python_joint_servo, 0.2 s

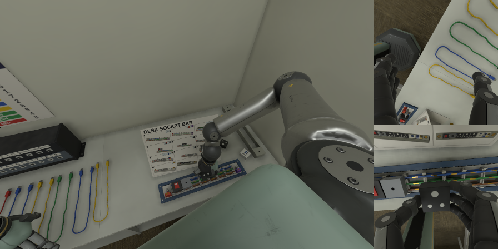R joints 77 56 -123 123 -55 -30 -107, 322 -268 110, 2 -2 -100, -21 -98 1, 43, tips 0 -31 144, 23 29 147, 0 29 146, -23 30 146. L joints 100 71 -124 117 -66 -7 -32, 401 382 210, -1 -1 -100, 96 26 -1, 126, tips 0 76 145, 23 -74 147, 0 -74 147, -23 -74 147. Torso joints 917. Base. Head -30 50. Camera 121 -38 839, 56 -32 -77, -50 -87 0
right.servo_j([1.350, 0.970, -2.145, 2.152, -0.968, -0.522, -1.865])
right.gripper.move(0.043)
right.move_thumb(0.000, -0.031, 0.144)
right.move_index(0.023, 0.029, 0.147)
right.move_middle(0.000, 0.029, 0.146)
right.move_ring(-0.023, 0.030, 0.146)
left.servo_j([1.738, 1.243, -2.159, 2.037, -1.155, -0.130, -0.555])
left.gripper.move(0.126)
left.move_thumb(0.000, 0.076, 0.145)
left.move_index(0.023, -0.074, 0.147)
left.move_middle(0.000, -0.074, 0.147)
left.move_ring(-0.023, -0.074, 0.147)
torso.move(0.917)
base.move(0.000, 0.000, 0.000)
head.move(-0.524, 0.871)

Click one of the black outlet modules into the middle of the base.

right.servo_j([1.307, 0.952, -2.151, 2.105, -0.920, -0.536, -1.903])
right.gripper.move(0.029)
right.move_thumb(0.000, -0.005, 0.135)
right.move_index(0.023, 0.014, 0.143)
right.move_middle(0.000, 0.015, 0.143)
right.move_ring(-0.023, 0.015, 0.143)
base.move(0.000, 0.000, 0.001)
